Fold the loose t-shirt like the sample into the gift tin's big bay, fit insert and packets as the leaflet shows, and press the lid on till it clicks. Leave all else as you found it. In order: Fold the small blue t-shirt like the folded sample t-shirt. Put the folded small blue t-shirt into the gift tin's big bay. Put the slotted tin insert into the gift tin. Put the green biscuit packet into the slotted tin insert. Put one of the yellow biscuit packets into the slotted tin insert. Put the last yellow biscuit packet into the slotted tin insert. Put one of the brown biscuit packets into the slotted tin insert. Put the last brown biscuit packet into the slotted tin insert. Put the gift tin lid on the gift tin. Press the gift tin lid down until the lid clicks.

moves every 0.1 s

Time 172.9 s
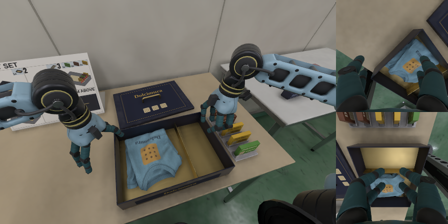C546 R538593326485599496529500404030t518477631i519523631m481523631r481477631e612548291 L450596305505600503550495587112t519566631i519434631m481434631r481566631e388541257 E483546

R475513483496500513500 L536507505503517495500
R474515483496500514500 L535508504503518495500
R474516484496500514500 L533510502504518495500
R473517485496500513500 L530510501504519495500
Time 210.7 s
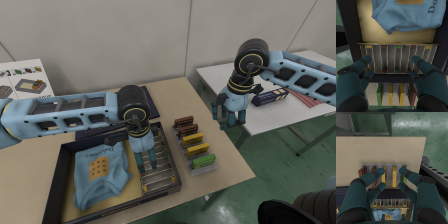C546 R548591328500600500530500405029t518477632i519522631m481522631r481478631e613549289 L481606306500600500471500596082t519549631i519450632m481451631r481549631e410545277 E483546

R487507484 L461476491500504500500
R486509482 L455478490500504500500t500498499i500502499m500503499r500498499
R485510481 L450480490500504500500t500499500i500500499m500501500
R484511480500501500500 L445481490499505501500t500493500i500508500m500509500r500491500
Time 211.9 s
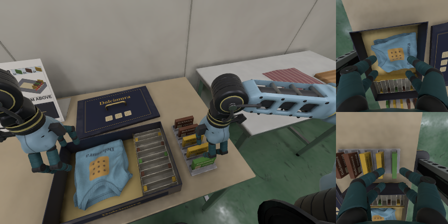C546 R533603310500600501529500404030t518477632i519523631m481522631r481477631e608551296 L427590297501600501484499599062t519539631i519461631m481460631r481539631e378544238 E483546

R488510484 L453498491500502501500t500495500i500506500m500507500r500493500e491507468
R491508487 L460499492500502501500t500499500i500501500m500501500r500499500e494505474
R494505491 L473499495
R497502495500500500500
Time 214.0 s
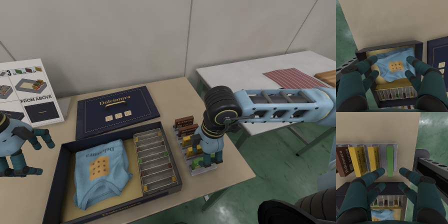C546 R530608306500600500529500404028t518478632i519522631m481522631r481477631e606552298 L412590294500600501487499599059t518538631i519462631m481462631r481538631e376546227 E483546

R512514506i500499500m500499500r500502500
R512514507500501500500m500499500
R510512506i500499500
R509510504i500499500
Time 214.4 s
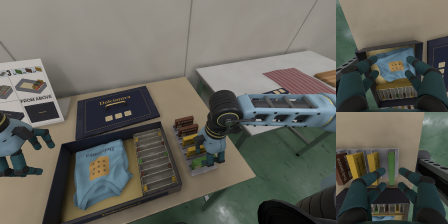C546 R534612308500600500529500404026t518479632i519522631m481521631r481479631e609554295 L412590294500600501487499599059t518538631i519462631m481462631r481538631e375546227 E483546

R506506502
hold
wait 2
R500500499
R500502499
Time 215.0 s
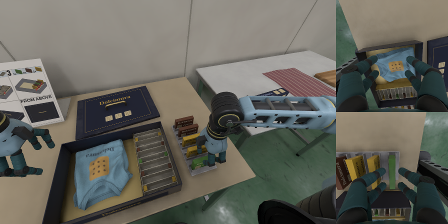C546 R535614309500600500529500404025t518479632i519521631m481521631r481479631e610554294 L412590294500600501487499599059t518538631i519462631m481462631r481538631e376546228 E483546

R500504499
R500506499
R500507499
R500507499
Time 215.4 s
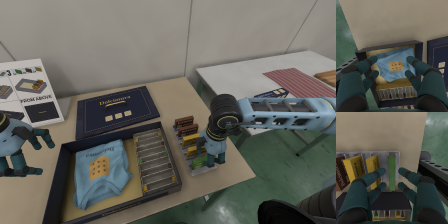C546 R535616309500600500529500404025t518479632i519521631m481521631r481479631e610555294 L412590294500600501487499599059t518538631i519462631m481462631r481538631e375546228 E483546

R500507499
R500507499
R500507499
R500507500
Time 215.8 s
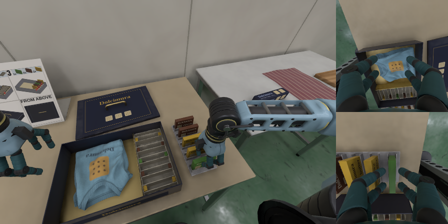C546 R535618309500600500529500404025t518479632i519521631m481521631r481479631e610555294 L412590294500600501487499599059t518538631i519462631m481462631r481538631e375546228 E483546

R500507499
R500507499
R500505499
hold
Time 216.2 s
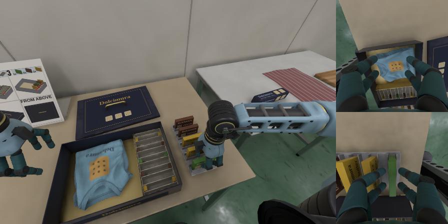C546 R535621309500600500529500404025t518479632i519521631m481521631r481479631e609556295 L412590294500600501487499599059t518538631i519462631m481462631r481538631e376546227 E483546

hold
hold
Rt500506500i500495500m500495500r500505500
hold
Rt500506500i500495500m500495500r500505500
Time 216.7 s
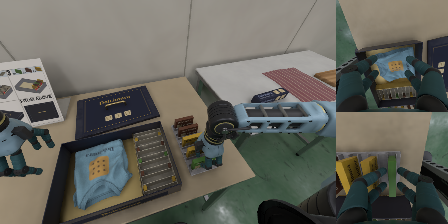C546 R535621309500600500529500404019t518483632i519518631m481518631r481482631e609556295 L412590294500600501487499599059t518538631i519462631m481462631r481538631e376546228 E483546

Rt500506500i500495500m500495500r500505500
Rt500506500i500495500m500495500r500505500
Rt500501499i500499500m500495500r500505500
Rt500504499i500496499m500496499r500503499
Rt500508496i500489496m500490496r500509496
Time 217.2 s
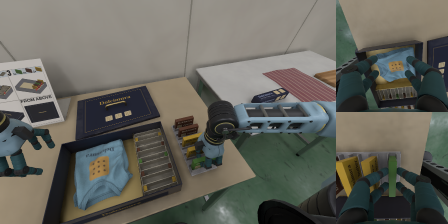C546 R535621309500600500529500404013t518487632i519516632m481515632r481486632e609556295 L412590294500600501487499599059t518538631i519462631m481462631r481538631e376546228 E483546

Rt500512495i500483493m500485493r500515493
Rt500512494i500482492m500483492r500516492
Rt500511495
Rr500515493
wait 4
R501494499
R501489499
